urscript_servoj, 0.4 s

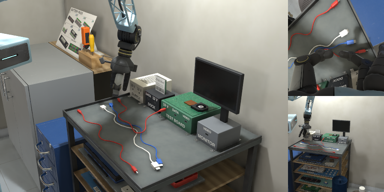R joints -55 67 31 88 -35 54 -19, 215 628 75, -9 -29 -95, -49 84 -21, 14, tips 0 -20 158, 30 125 156, 0 18 160, -30 125 157. Torso joints 678. Base. Camera 1010 -476 676, -46 79 -41, 86 51 0
servoj([-0.9626, 1.1720, 0.5364, 1.5310, -0.6133, 0.9457, -0.3297])
rq_move(232)
set_thumb([0.000, -0.020, 0.158])
set_index([0.030, 0.125, 0.156])
set_middle([0.000, 0.018, 0.160])
set_ring([-0.030, 0.125, 0.157])
set_torso([0.678])
set_base([0.000, 0.000, 0.0000])

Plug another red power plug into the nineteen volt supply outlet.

servoj([-1.0095, 1.1257, 0.5294, 1.6116, -0.8050, 0.8393, -0.5072])
set_base([0.000, 0.000, -0.0003])
